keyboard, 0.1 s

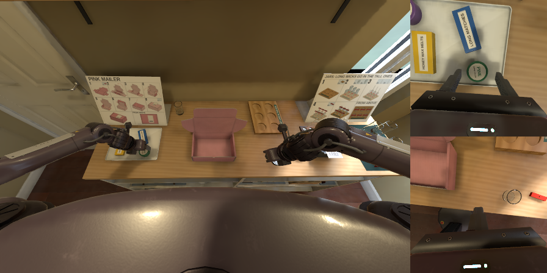R 283 576 223, -5 97 24, 98 0 20, 0. L -354 693 316, 0 97 24, 100 0 0, 75. Base. Head 0 60. Camera 762, 0 87 49, 100 0 0

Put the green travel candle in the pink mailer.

L> f8
